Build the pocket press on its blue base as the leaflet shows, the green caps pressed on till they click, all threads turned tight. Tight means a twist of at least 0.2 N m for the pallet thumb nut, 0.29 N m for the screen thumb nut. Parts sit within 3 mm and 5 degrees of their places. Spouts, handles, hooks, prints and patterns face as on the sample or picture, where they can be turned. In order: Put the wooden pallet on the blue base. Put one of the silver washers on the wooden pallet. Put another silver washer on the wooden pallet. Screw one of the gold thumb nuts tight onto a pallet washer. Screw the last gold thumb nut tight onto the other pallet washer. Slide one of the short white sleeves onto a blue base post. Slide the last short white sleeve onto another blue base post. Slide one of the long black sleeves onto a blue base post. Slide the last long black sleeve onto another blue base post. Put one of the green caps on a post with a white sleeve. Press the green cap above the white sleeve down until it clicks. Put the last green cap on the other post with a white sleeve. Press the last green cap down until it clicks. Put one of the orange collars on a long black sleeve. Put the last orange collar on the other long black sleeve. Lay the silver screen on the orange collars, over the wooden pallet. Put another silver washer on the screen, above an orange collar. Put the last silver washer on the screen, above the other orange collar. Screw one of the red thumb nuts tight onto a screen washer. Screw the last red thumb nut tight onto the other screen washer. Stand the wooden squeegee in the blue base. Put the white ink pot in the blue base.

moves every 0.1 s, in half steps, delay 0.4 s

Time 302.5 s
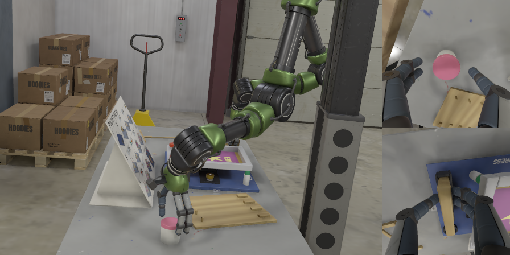C514 R554624700494600496503496400021t500479644i512517646m488518647e639546703 L497632520500600500446500584088t500552645i512448647m488447647e564556567

R488450521500510500500 Lt500495500i500505500m500505500
R471452550501522499500 Lt500495500i500505500m500505500
R454460577501534499500 L501500501t500495500i500505500m500505500
R442474605501546499500 Lt500495500i500505500m500505500
R439482622503554497500 Lt500495500i500505500m500505500
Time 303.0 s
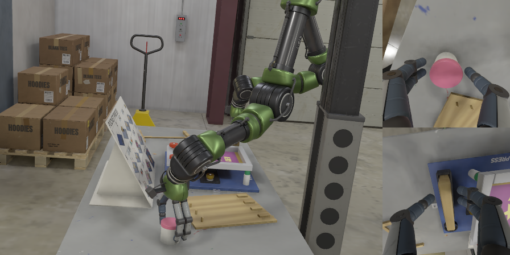C514 R553620701494600496502496400044t500469645i512529647m488530647e639546703 L497637520500600500446500584073t500544645i512455647m488454647e563556566

R445488633503562497500 Lt500495500i500505500m500505500
R457492641501566496500 Lt500495500i500505500m500505500
R481492645501570496500 Lt500495500i500505500m500505500
R505492646501574496500 Lt500495500i500505500m500505500
R533492639501574496500 Lt500495500i500505500m500505500
